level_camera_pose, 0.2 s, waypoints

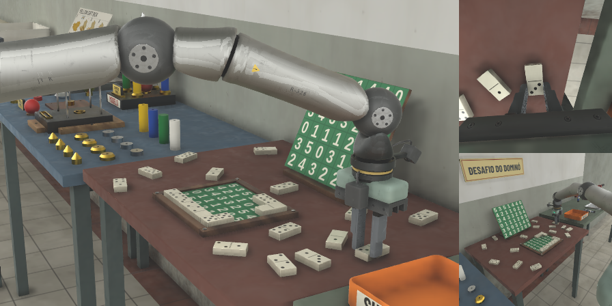R 226 451 1012, 0 100 0, 62 1 -78, 27. Base. Camera 475, 0 28 96, 100 0 0
R556613503500600500562501422027 B500500500

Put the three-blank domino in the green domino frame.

R555607504500600500562500422000
